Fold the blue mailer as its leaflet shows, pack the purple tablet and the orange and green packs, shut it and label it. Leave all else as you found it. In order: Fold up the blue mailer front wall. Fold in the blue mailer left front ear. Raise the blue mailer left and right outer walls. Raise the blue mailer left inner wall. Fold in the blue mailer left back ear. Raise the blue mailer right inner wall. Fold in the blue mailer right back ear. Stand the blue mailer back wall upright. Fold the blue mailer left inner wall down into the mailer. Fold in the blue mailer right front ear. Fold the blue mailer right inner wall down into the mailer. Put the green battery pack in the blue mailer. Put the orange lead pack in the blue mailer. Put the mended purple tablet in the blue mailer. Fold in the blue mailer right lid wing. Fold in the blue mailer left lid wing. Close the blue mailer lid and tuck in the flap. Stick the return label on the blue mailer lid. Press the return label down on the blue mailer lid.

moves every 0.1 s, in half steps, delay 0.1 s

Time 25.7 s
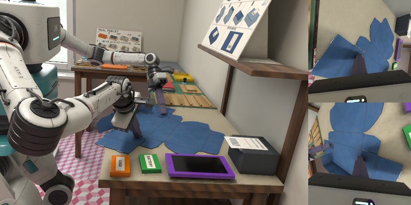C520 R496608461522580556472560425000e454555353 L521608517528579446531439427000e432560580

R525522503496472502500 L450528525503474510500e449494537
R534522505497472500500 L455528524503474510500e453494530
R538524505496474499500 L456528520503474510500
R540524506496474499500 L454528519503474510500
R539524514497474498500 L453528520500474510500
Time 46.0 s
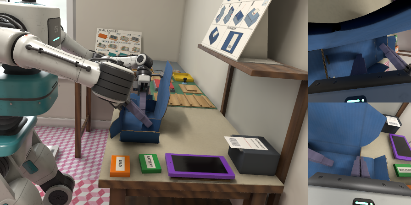C520 R506601467574567505506500400003e481544394 L498607495504581442504442419000e433567574

R494514501500498490500 L491408567535500503500
R494514501500498493500 L491442592539500504500
R496514502500498493500 L493474613540500502500
L493492623540500502500
R499510502500500500500 L493494623541500505500e490452527
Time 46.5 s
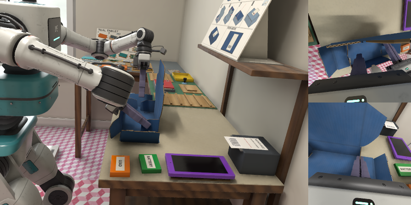C520 R505602467581558505507500400002e480547397 L495588516503595469506468405000e437551580

Re502496504 L493496623539500504500e487436532
L492498620535500503500e478440534
L494518611520500502500e464472533
L495544595
L498580558
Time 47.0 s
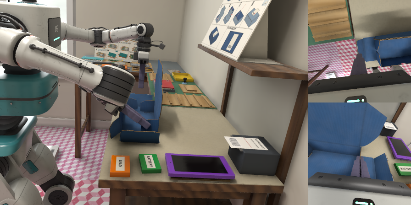C520 R505602467582557505506500400002e481546398 L493589549500600499506499400000e431538589

L499600519
L500572500503502500500
L501526498
hold
hold
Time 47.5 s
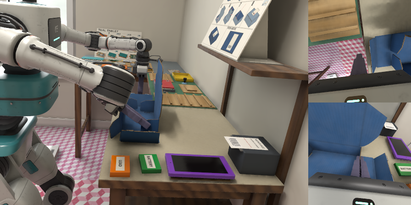C520 R505602467582557505506500400002e481546398 L493606556500600500505500400000e426544591

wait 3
L501498498
hold
hold
L500502500
hold
L500510493
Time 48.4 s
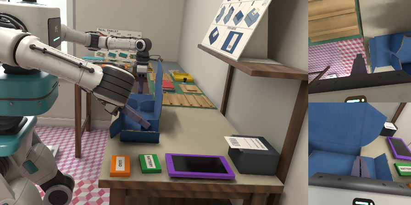C520 R505602467582557505506500400002e481546398 L493605556500600500505500400000e426544591

L500522480500498500500
L500526466
L503518455
L505508449
L505504449
